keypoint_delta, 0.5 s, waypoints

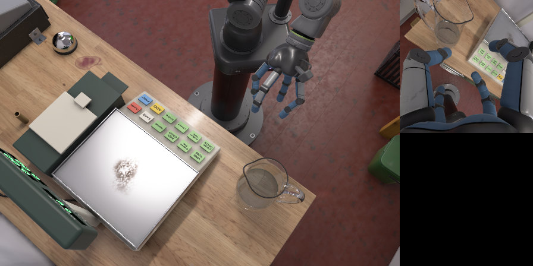R 175 755 356, -35 72 -60, -75 17 64, 57, tips 0 -47 147, 63 0 147, 0 26 146, -90 0 145. Camera 1013, 1 94 34, 100 -1 0

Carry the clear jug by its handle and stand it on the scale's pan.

R646635366432408471442399470t500500500i500500500m500500500r500500500
